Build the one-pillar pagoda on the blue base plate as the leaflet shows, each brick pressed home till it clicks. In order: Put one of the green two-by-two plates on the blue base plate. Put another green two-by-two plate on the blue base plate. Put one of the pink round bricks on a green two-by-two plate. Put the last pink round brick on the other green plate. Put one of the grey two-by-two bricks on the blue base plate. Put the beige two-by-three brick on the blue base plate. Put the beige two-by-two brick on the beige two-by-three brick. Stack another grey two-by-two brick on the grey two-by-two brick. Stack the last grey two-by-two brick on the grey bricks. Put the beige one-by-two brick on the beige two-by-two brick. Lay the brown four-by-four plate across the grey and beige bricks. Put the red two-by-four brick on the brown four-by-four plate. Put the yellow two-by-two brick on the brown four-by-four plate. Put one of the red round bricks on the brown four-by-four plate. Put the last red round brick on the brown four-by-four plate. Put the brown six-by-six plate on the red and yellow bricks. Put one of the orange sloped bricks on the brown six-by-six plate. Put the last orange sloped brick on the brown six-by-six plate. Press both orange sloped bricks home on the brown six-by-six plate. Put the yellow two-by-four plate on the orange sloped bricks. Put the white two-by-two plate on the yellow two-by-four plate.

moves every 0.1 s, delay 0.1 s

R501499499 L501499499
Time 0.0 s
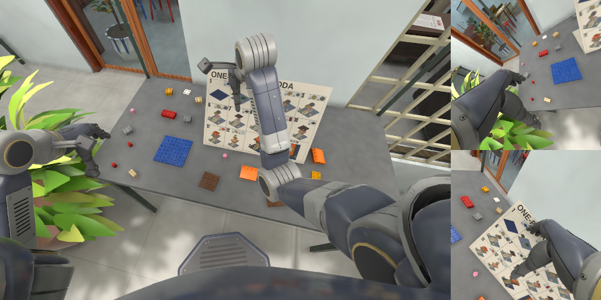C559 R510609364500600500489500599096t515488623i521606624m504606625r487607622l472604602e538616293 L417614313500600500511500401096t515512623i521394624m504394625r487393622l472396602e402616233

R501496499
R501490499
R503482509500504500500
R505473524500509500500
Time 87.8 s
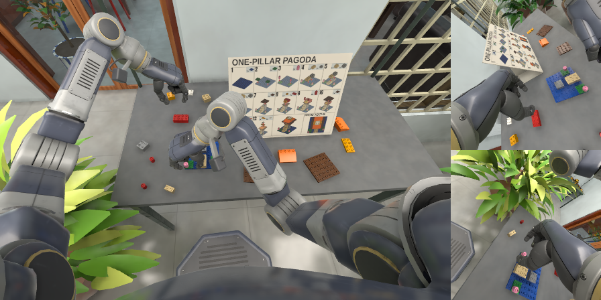C559 R476626309500600499400500492023t515520624i515573625m506543574r490540566l478539559e543626277 L463612360500600500401500484023t515480624i515427626m506457574r490460566l478461559e411588294

B552475529
B551475529
B547477528
B541479525
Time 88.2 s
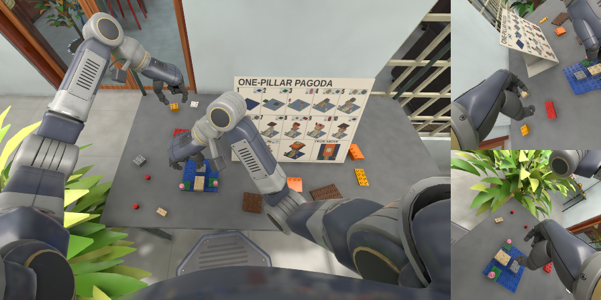C559 R476626308500600499400500492023t515520624i515573625m506543574r490540566l478539559e542626272 L463612359500600500401499484023t515480624i515427626m506457574r490460566l478461559e410588291

B534483520
B525488514
B514493508
hold
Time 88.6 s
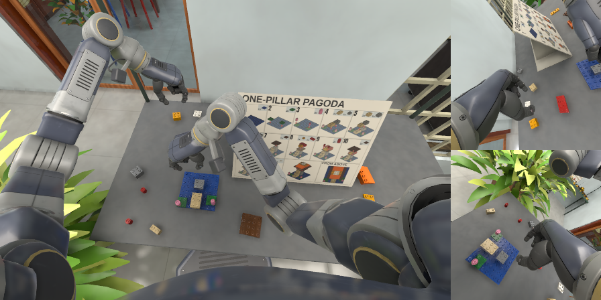C559 R476626307500600499400500492023t515520624i515573625m506543574r490540566l478539559e542626274 L462612359499600500401499484023t515480624i515427626m506457574r490460566l478461559e410588291

hold
hold
hold
hold
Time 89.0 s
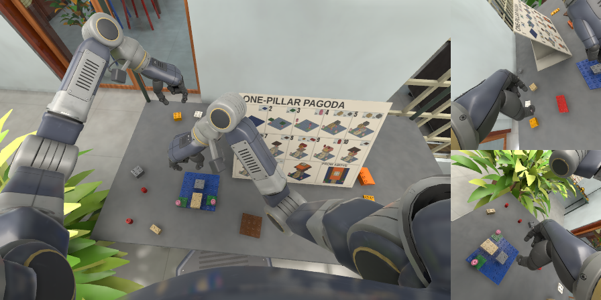C559 R476626308500600500400500492023t515520624i515573625m506543574r490540566l478539559e543627277 L463611360500600500401500484023t515480624i515427626m506457574r490460566l478461559e411588294

hold
hold
hold
hold
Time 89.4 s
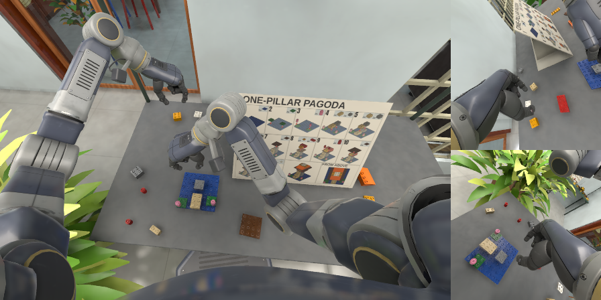C559 R476626308500600499400500492023t515520624i515573625m506543574r490540566l478539559e543626276 L463611360500600500401500484023t515480624i515427626m506457574r490460566l478461559e410588293

hold
L508507503500499500500t500506500i500494500
L517516507500498500500
L525524511500496500500
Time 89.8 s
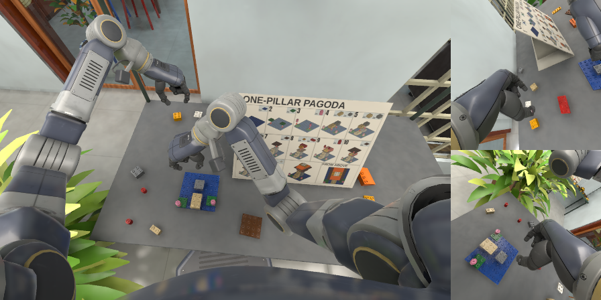C559 R476626308500600499400500492023t515520624i515573625m506543574r490540566l478539559e543626276 L465614361500600500401500483028t514483624i515424626m506457574r490460566l478461559e411589293

L530529514500495500500
L533534514500495500500
L534538514501495500500
L533542515501495500500
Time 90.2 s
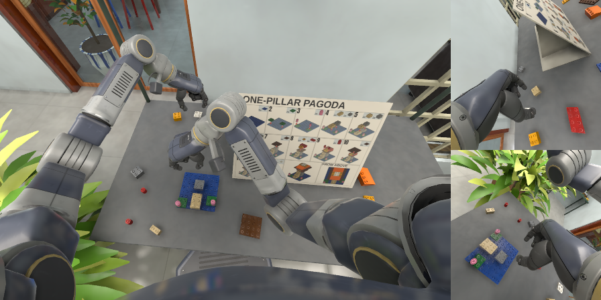C559 R476626308500600499400500492023t515520624i515573625m506543574r490540566l478539559e543626276 L478627367500600499403500476032t514486624i515421626m506457574r490460566l478461559e419592296

L531541515501495500500e526505507
L526535512501496500500e523503506
L520527508501497500500e519502505
L511518504
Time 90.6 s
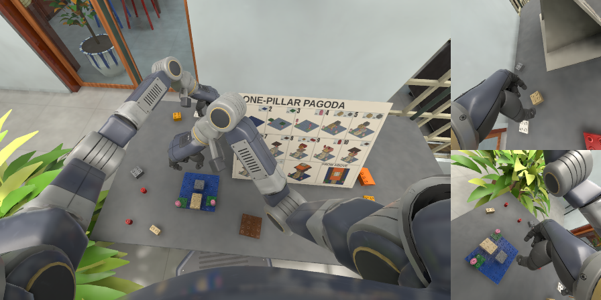C559 R476626308500600499400500492023t515520624i515573625m506543574r490540566l478539559e543626276 L490644373500600499405499470032t514486624i515421626m506457574r490460566l478461559e430595299

L504510501
L500504499
hold
hold
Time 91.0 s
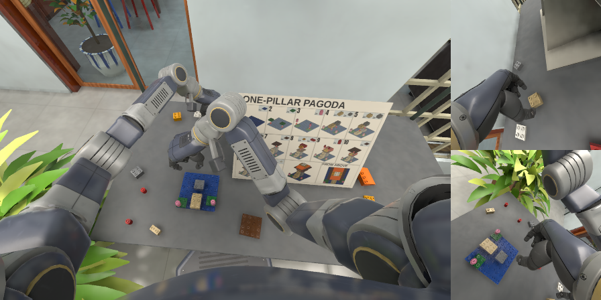C559 R476626308500600499400500492023t515520624i515573625m506543574r490540566l478539559e543626276 L492648374500600500405500469032t514486624i515421626m506457574r490460566l478461559e434596299

hold
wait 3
L501507499t500494500i500505500
L501515499500499500500
L501516499i500506500
